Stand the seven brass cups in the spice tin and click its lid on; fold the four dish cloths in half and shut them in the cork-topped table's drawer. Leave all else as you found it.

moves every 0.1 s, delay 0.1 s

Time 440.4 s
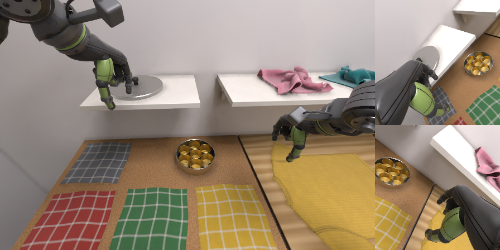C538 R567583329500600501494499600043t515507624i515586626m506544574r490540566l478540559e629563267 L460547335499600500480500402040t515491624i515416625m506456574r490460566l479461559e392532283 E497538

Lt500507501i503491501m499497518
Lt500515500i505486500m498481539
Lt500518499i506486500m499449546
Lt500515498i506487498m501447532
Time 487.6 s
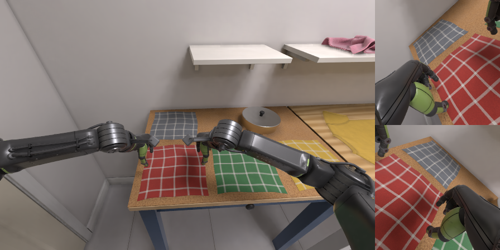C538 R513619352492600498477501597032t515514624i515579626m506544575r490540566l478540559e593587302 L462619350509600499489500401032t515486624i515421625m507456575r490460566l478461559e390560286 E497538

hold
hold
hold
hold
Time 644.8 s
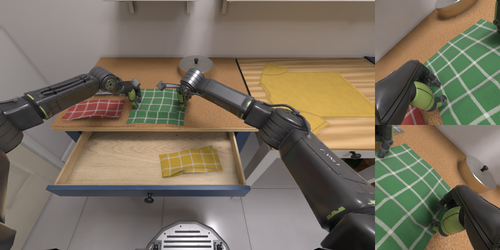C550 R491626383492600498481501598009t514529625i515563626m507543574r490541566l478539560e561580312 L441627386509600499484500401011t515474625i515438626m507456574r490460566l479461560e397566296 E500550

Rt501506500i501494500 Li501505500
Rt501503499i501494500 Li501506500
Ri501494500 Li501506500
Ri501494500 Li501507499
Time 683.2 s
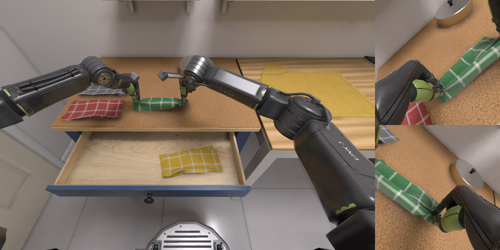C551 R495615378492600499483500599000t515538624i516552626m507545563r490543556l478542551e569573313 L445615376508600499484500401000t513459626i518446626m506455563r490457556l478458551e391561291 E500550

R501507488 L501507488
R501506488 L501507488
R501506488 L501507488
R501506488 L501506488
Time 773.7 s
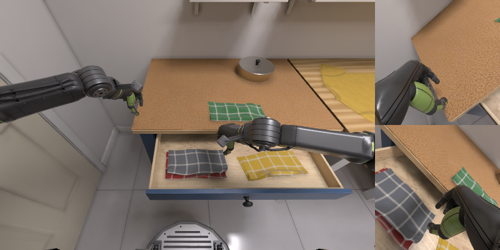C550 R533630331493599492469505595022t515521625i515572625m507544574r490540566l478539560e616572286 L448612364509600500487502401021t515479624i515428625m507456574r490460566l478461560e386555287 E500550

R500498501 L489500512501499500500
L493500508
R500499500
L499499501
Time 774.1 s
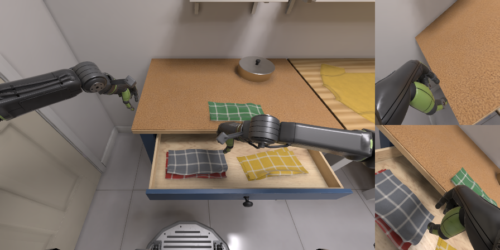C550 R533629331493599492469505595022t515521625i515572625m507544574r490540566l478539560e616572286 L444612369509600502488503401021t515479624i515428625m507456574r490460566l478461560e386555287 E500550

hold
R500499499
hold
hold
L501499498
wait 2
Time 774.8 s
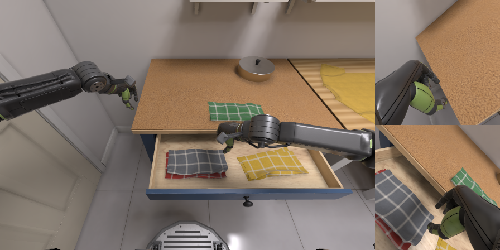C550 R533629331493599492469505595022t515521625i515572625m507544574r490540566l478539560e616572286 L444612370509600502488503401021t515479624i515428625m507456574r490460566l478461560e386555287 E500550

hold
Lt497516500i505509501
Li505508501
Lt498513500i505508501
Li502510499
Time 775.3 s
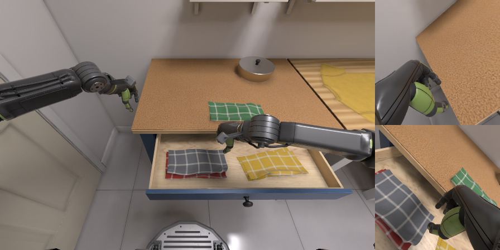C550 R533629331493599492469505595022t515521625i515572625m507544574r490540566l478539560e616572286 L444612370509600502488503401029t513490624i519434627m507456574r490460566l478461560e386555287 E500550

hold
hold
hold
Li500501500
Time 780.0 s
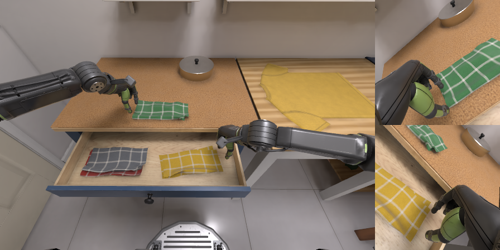C550 R534637332493600493469504595029t513506625i521556625m507544574r490540566l478539560e616575285 L444612370509600502488503401029t513494624i521444626m507456574r490460566l478461560e386555287 E500550

R503525500
R502520500
R501516499
R501514499
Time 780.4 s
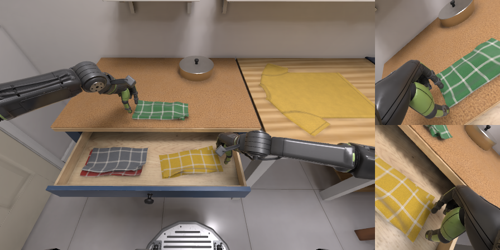C550 R535647332493600494470504595029t513506625i521556625m507544574r490540566l478539560e615580284 L444612370509600502488503401029t513494624i521444626m507456574r490460566l478461560e386555287 E500550

R500513499
R500510499
R500508499
R501507499
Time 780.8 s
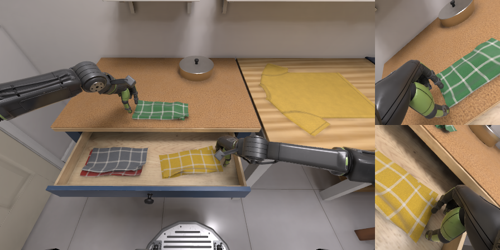C550 R535652332493600494469504595029t513506625i521556625m507544574r490540566l478539560e614582284 L444612370509600502488503401029t513494624i521444626m507456574r490460566l478461560e386555287 E500550

R501506500
hold
R500500499
hold
hold
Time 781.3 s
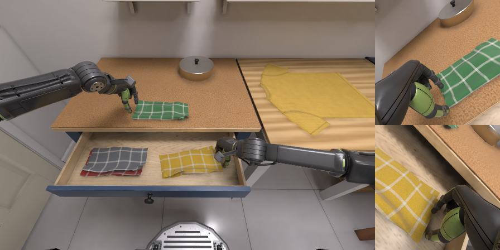C550 R535654332493600494470504595029t513506625i521555625m507544574r490540566l478539560e614583283 L444612370509600502488503401029t513494624i521444626m507456574r490460566l478461560e386555287 E500550

R500500500
hold
R499500502
R499500503
R499500504
R499500505
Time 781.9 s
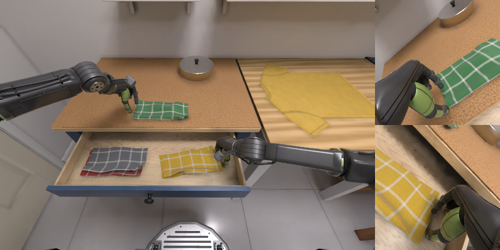C550 R535654333493600494470504595028t513506625i521553625m507544574r490540566l478539560e613583284 L444612370509600502488503401029t513494624i521444626m507456574r490460566l478461560e386555287 E500550

R499500504
R499499503
hold
R500500501
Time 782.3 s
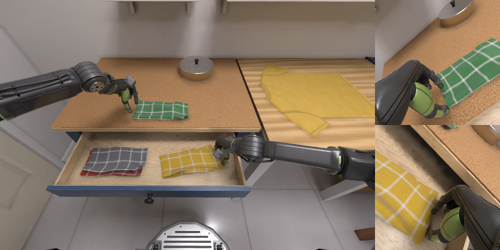C550 R534654335493600494470504595028t513506625i521554625m507544574r490540566l478539560e613583285 L444612370509600502488503401029t513494624i521444626m507456574r490460566l478461560e386555287 E500550

hold
hold
R501500498
R501500496
R501500494
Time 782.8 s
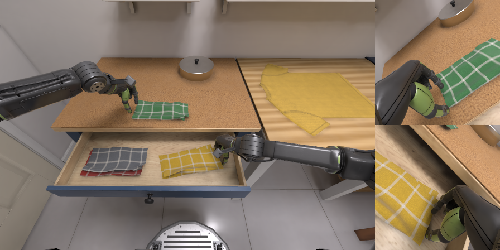C550 R534654335493600494470504595029t513506625i521554625m507544574r490540566l478539560e613583285 L444612370509600502488503401029t513494624i521444626m507456574r490460566l478461560e386555287 E500550

R501500492
R501500491
R501500490
R501500489
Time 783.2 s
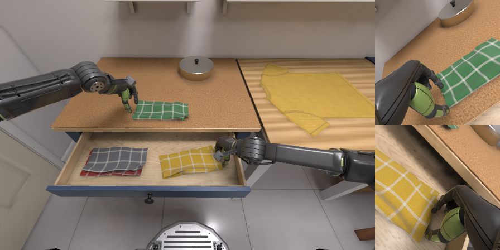C550 R535654333493600494470504595029t513506625i521555625m507544574r490540566l478539560e614583284 L444612370509600502488503401029t513494624i521444626m507456574r490460566l478461560e386555287 E500550

R501500489
R501500490
R501500490
R501500490
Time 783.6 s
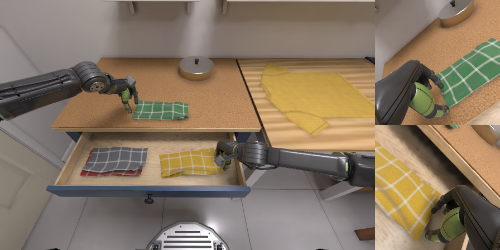C550 R535654328493600494470504595029t513506625i521555625m507544574r490540566l478539560e615583281 L444612370509600502488503401029t513494624i521444626m507456574r490460566l478461560e386555287 E500550

R501500491
R501500492
R501500493
hold
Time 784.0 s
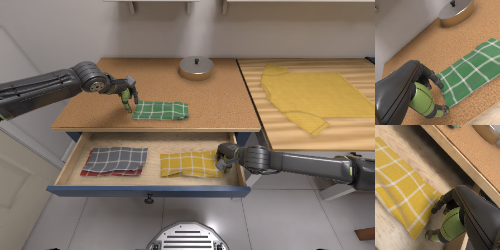C550 R535654325493600494470504595029t513506625i521555625m507544574r490540566l478539560e616584280 L444612370509600502488503401029t513494624i521444626m507456574r490460566l478461560e386555287 E500550

hold
hold
hold
R500497500
R500494500
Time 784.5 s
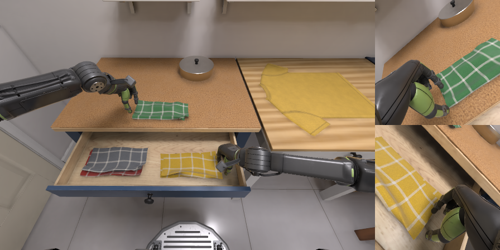C550 R536654324493600494470504595029t513506625i521555625m507544574r490540566l478539560e617584280 L444612370509600502488503401029t513494624i521444626m507456574r490460566l478461560e386555287 E500550

R499491501
R499491503
R497494508501501500500
R495496513501503500500
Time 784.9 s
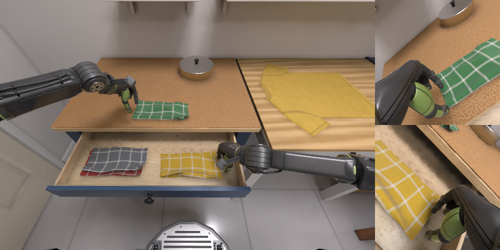C550 R535651326493600494470504595029t513506625i521555625m507544574r490540566l478539560e616583281 L444612370509600502488503401029t513494624i521444626m507456574r490460566l478461560e386555287 E500550

R494498517501504501500
R493498519500504501500
R493498519500504500500
R494499517501503500500
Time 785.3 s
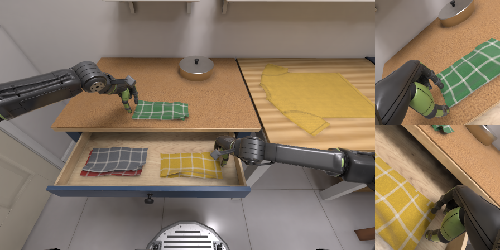C550 R532650334492600495476503597029t513506625i521555625m507544574r490540566l478539560e612584286 L444612370509600502488503401029t513494624i521444626m507456574r490460566l478461560e386555287 E500550

R496500511501502500500
R498501507
R499503504500501500500
R500505501
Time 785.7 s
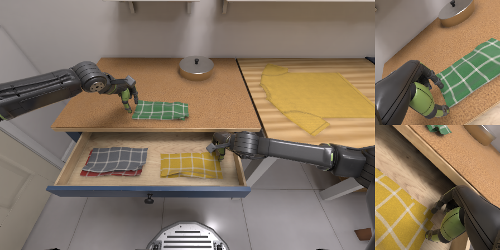C550 R531651338492600495478503597029t513506625i521555625m507544574r490540566l478539560e609585288 L444612370509600502488503401029t513494624i521444626m507456574r490460566l478461560e386555287 E500550

R500505500
R500505500
hold
hold
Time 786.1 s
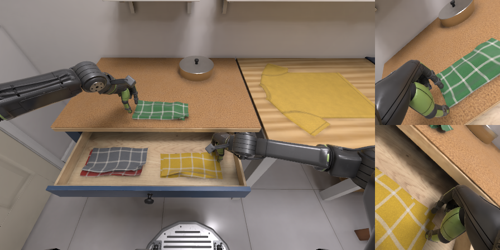C550 R530653338492600495478503598029t513506625i521555625m507544574r490540566l478539560e609586288 L444612370509600502488503401029t513494624i521444626m507456574r490460566l478461560e386555287 E500550

hold
R501500499
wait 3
R500500499
hold
hold
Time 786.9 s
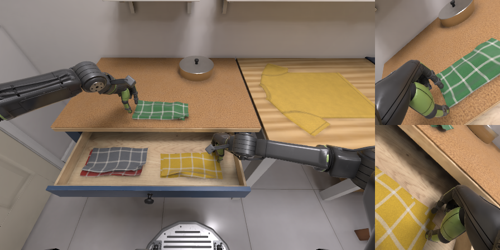C550 R531654338492600495478503598029t513506625i521555625m507544574r490540566l478539560e609586288 L444612370509600502488503401029t513494624i521444626m507456574r490460566l478461560e386555287 E500550

hold
Rt502518500
hold
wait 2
R501500500
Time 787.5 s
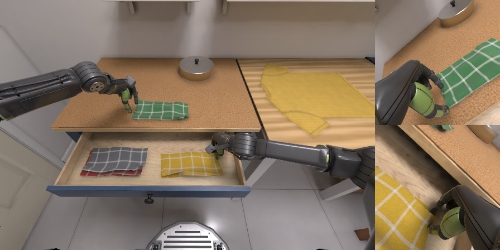C550 R531654338492600495478503598013t515522625i521555625m507544574r490540566l478539560e609586288 L444612370509600502488503401029t513494624i521444626m507456574r490460566l478461560e386555287 E500550

hold
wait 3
R500497499e500496502
R500494499
R500492500
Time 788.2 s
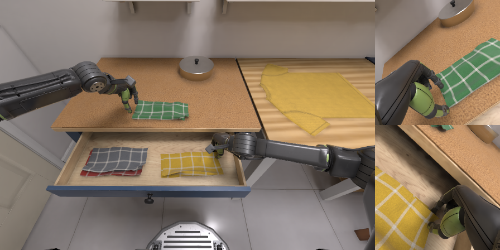C550 R531653338492600495478503598012t515523625i521555625m507544574r490540566l478539560e609585288 L444612370509600502488503401029t513494624i521444626m507456574r490460566l478461560e386555287 E500550

R500491500
R500490499
R500491499
R499491499
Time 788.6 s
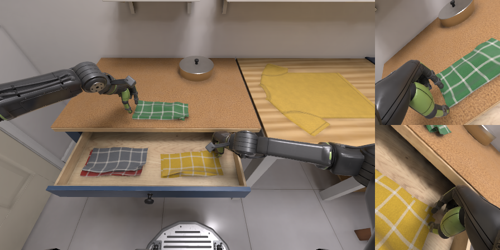C550 R531650338492600495478503598012t515523625i521555625m507544574r490540566l478539560e610583288 L444612370509600502488503401029t513494624i521444626m507456574r490460566l478461560e386555287 E500550

R499490499501500500500
R497485498
R495480497
R493474496501500500500
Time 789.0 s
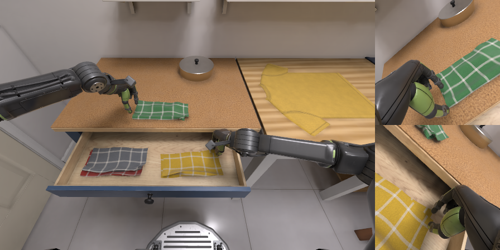C550 R530645338492600496478502598012t515523625i521555625m507544574r490540566l478539560e610581289 L444612370509600502488503401029t513494624i521444626m507456574r490460566l478461560e386555287 E500550

R493470496
R493472496501500501500
R494476496
R496482497
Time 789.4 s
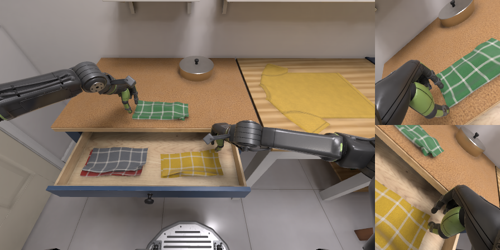C550 R527634337491600498478500598012t515523625i521555625m507544574r490540566l478539560e610578291 L444612370509600502488503401029t513494624i521444626m507456574r490460566l478461560e386555287 E500550

R497487498
R499494498
R500497499501500500500
hold
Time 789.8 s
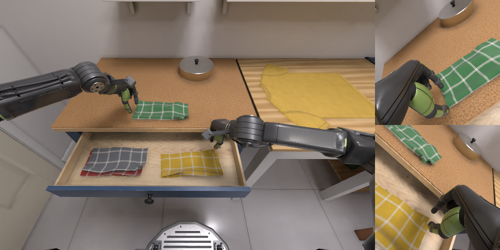C550 R526630336491600498478500598012t515523625i521555625m507544574r490540566l478539560e610576292 L444612370509600502488503401029t513494624i521444626m507456574r490460566l478461560e386555287 E500550

hold
R498495501
R495489503
R490480507
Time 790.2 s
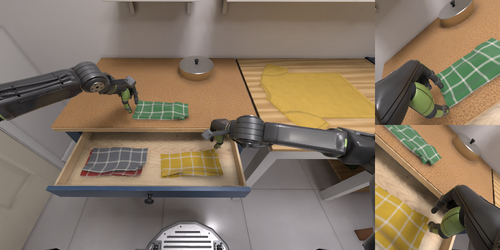C550 R525628337491600498478500598012t515523625i521555625m507544574r490540566l478539560e609576293 L444612370509600502488503401029t513494624i521444626m507456574r490460566l478461560e386555287 E500550

R486473510500501500500
R481468514
R478467518500501500500
R475473524500502500500
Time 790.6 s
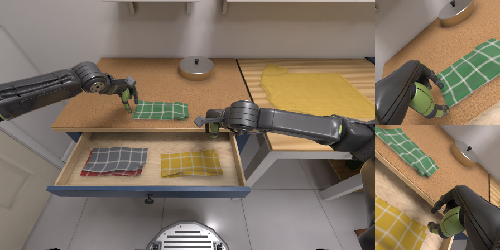C550 R520619341491600498479500598012t515523625i521555625m507544574r490540566l478539560e604572298 L444612370509600502488503401029t513494624i521444626m507456574r490460566l478461560e386555287 E500550

R473483529500502500500
R472492533500502500500
R472497534501502500500
R473499532501502500500
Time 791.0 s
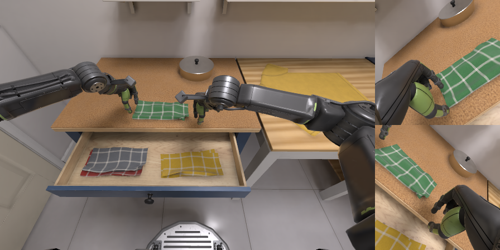C550 R506611355492600498482500598012t515523625i521555625m507544574r490540566l478539560e587568309 L444612370509600502488503401029t513494624i521444626m507456574r490460566l478461560e387555287 E500550

R476500530501502500500
R481500525
R485500520501501501500
R489499514502501501500
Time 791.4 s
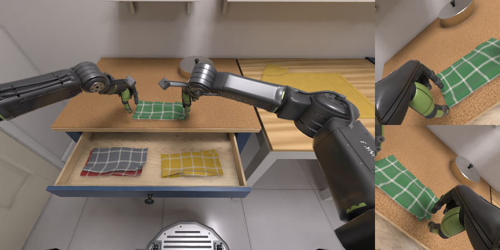C550 R496611367492600498484500599012t515523625i521555625m507544574r490540566l478539560e575568313 L444612369509600502488503401029t513494624i521444626m507456574r490460566l478461560e387555287 E500550

R493499509
hold
R500499500500500500500
hold
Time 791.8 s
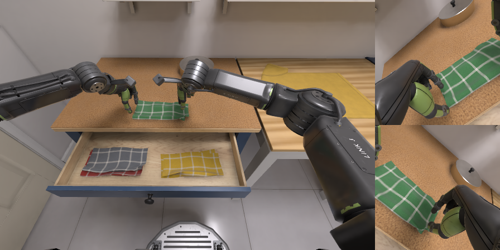C550 R493612370491600500485499599012t515523625i521555625m507544574r490540566l478539560e572567314 L444612369509600502488503401029t513494624i521444626m507456574r490460566l478461560e387555287 E500550

hold
hold
hold
R502499500
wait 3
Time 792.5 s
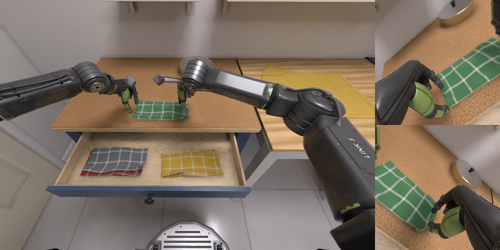C550 R494612371491600499485499599012t515523625i521555625m507544574r490540566l478539560e572567314 L444612369509600502488503401029t513494624i521444626m507456574r490460566l478461560e387555287 E500550

Rt498484500
Rt497480500
hold
hold
hold
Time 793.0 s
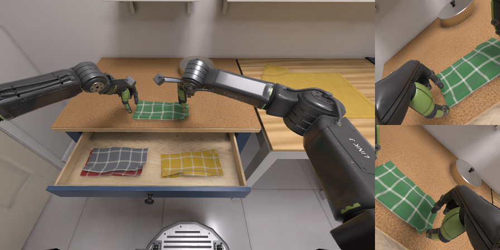C550 R494612371491600499485499599030t512505625i521555625m507544574r490540566l478539560e572567314 L444612369509600502488503401029t513494624i521444626m507456574r490460566l478461560e387555287 E500550

hold
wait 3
R497503498500499500500 L501503498500501500500
R494507497500497500500 L500509498499503500500
R491512496500496500500 L499514498499504500500
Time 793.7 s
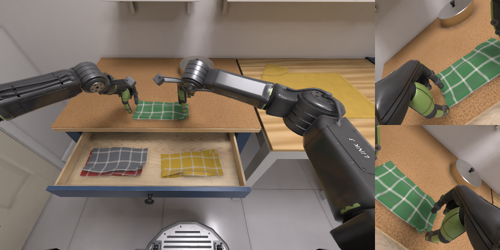C550 R493613370491600499484499599032t512503625i521555625m507544574r490540566l478539560e571568314 L444614369509600501487503401029t513494624i521444626m507456574r490460566l478461560e386556287 E500550

R490515496500496500500 L500516498499504500500
R492516496500497500500 L501516497500503500500
R496514498500498500500 L501514498
R499512498 L501511498
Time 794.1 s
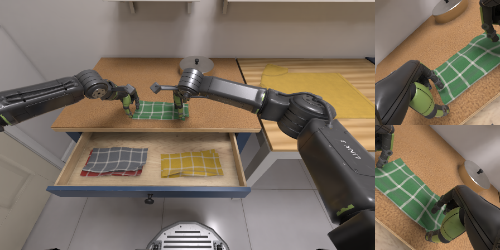C550 R489618369492600499479500598032t512503625i521555625m507544574r490540566l478539560e569571313 L444620369509600500482502402029t513494624i521444626m507456574r490460566l478461560e387558286 E500550

R501511498 L501508499
R501509499 L501507499
R501507500 L501507499
R501506499 L501506499
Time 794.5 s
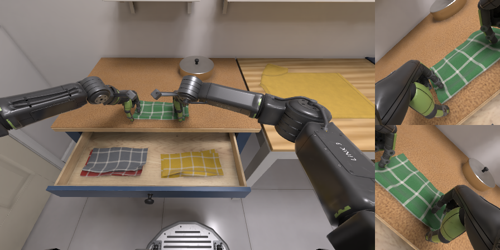C550 R489624369492600498478500598032t512503625i521555625m507544574r490540566l478539560e568574313 L444625368509600500482502402029t513494624i521444626m507456574r490460566l478461560e387561287 E500550

R501506499 L500505499
hold
hold
L501499499
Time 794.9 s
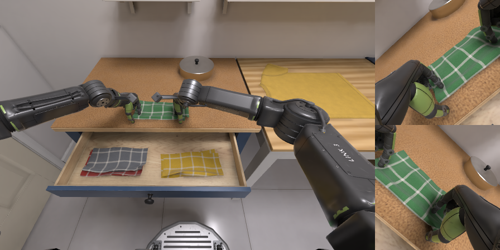C550 R489626369492600498478500598032t512503625i521555625m507544574r490540566l478539560e568574313 L443627368509600500482502402029t513494624i521444626m507456574r490460566l478461560e387562287 E500550

hold
R501499499
hold
R501500499
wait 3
R501500499 L501500499
hold
hold
Lt502488500
Lt503473500
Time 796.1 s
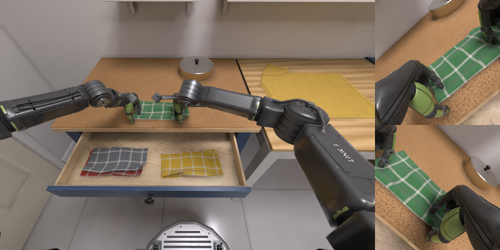C550 R489626369492600498478500598031t512503625i521555625m507544574r490540566l478539560e568575313 L443627369509600500482502402027t513492624i521445626m507456574r490460566l478461560e387562287 E500550

Lt502476501
Lt501479500
Lt502478498
Lt502474495
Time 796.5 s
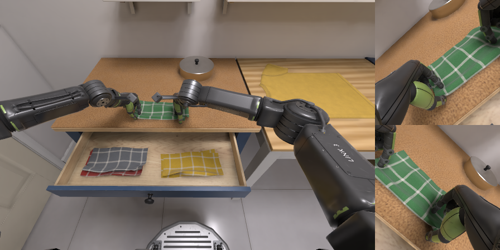C550 R489626369492600499478500598032t512503625i521555625m507544574r490540566l478539560e568575313 L444627369509600500482502402002t515467625i521444626m507456574r490460566l478461560e387562287 E500550

Lt503472492
Lt501486496
Lt500500499
Lt500505500
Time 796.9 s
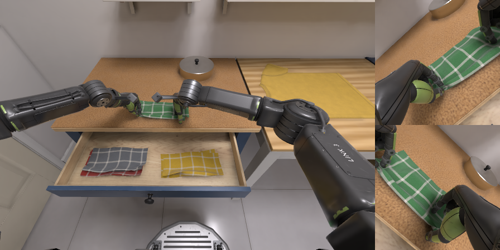C550 R489626369492600499478500598032t512503625i521555625m507544574r490540566l478539560e568575313 L444627369509600500482502402000t517456624i521441626m507456574r490460566l478461560e387562287 E500550

Lt500505500
hold
L500500499t500502500
Rt502509500
Rt504524500
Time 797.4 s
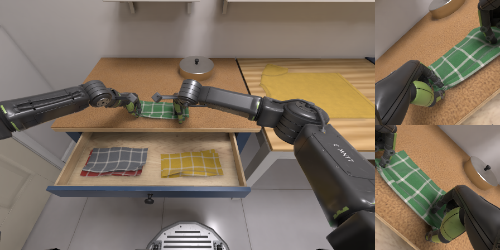C550 R489626369492600498478500598031t512503625i521555625m507544574r490540566l478539560e568575313 L444627369509600500482502402000t516462624i521443626m507456574r490460566l478461560e387562287 E500550

Rt503527501
Rt503524500
Rt502522498
Rt503527495
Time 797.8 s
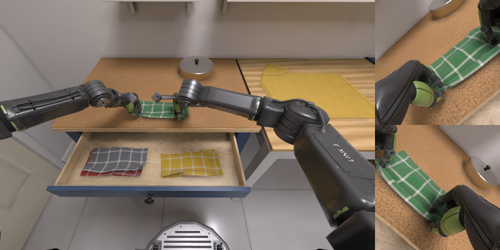C550 R489626369492600498478500598010t515525626i521556625m507544574r490540566l478539560e568575313 L444627369509600500482502402000t516462624i521444626m507456574r490460566l478461560e387562287 E500550

R500501500t503529491
Rt501508498
Rt500499500
Rt500495500
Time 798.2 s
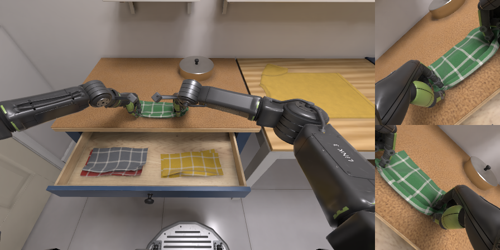C550 R489626369492600498478500598000t517544624i521558626m507544574r490540566l478539560e568575313 L443627369509600500482502402000t516462624i521444626m507456574r490460566l478461560e387562287 E500550

hold
hold
Rt500498501
hold
